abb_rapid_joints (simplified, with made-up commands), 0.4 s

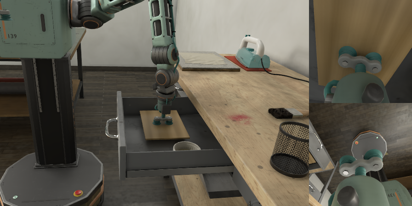R joints 146 -1 63 89 62 -56 1, 459 19 1156, 0 0 -100, 0 -100 0, 40. L joints 130 42 -17 107 11 -13 -46, 392 526 783, -1 -1 -100, 1 100 -1, 0. Torso joints 645. Camera 1273 334 1264, -90 16 -40, 15 99 6
T_ROB_R: MoveAbsJ [145.8,-1.1,63.2,89.5,62.2,-56.0,1.2], v10, fine, tool0;
T_ROB_R: g_MoveTo 40.0;
T_ROB_L: MoveAbsJ [129.9,41.5,-17.0,107.1,10.8,-12.6,-46.0], v10, fine, tool0;
T_ROB_L: g_MoveTo 0.0;
Set_torso [644.7];

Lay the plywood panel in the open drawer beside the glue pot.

T_ROB_L: MoveAbsJ [124.8,42.6,-14.6,105.0,9.5,-10.5,-45.9], v80, fine, tool0;
